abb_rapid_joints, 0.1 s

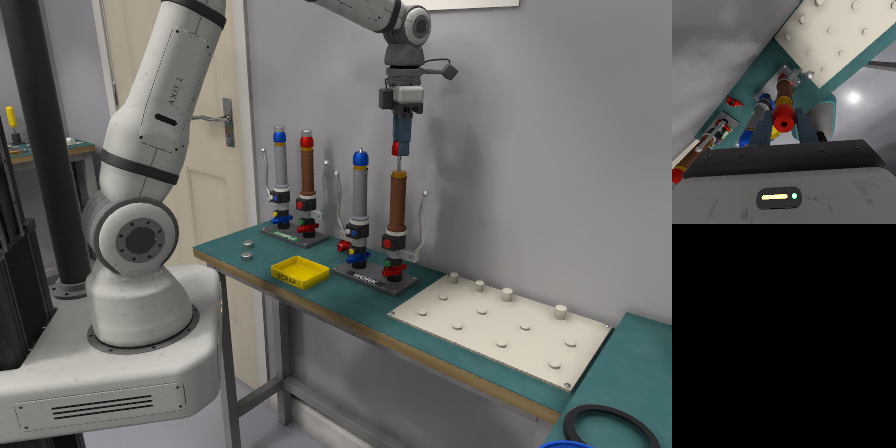R joints -24 19 91 1 70 26, 541 212 298, -1 1 -100, -5 -100 -1, 32. Torso joints 419. Camera 223 -719 499, 18 92 -35, 98 -20 0
MoveAbsJ [-23.6,18.8,90.9,0.5,70.5,26.4], vmax, fine, tool0;
g_MoveTo 32.1;
Set_torso [419.3];

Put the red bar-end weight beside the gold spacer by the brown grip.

MoveAbsJ [-23.6,18.9,91.1,0.5,70.0,26.4], vmax, fine, tool0;
g_MoveTo 22.7;
